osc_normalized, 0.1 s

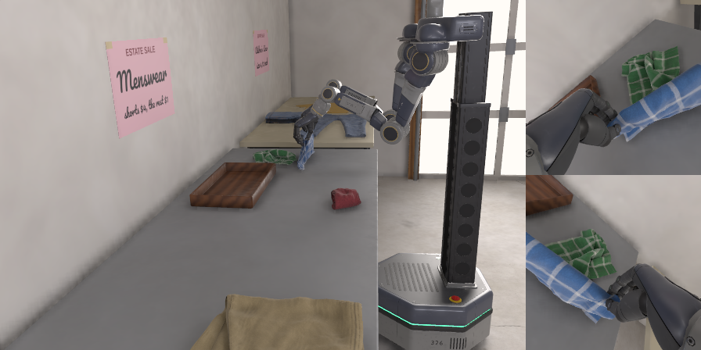R 533 -241 875, 1 0 -100, 100 -2 1, 0, tips 16 42 123, 22 55 125, 4 54 124, -12 50 122, -27 52 109. L 543 -16 875, 2 0 -100, -100 6 -2, 0, tips 15 -42 123, 21 -56 125, 4 -53 124, -13 -49 122, -28 -51 109. Base. Camera 389 1973 1357, 16 -94 -30, -99 -15 -5

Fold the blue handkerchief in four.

[-0.036, 0.002, -0.013, -0.004, -0.022, 0.001, 1.00, 0.000, 0.000, 0.000, 0.000, 0.000, 0.000, 0.000, 0.000, 0.000, 0.000, 0.000, 0.000, 0.000, 0.000, 0.000, -0.036, 0.001, -0.013, -0.004, -0.021, 0.000, 1.00, 0.000, 0.000, 0.000, 0.000, 0.000, 0.000, 0.000, 0.000, 0.000, 0.000, 0.000, 0.000, 0.000, 0.000, 0.000, 0.000, 0.000, 0.000]
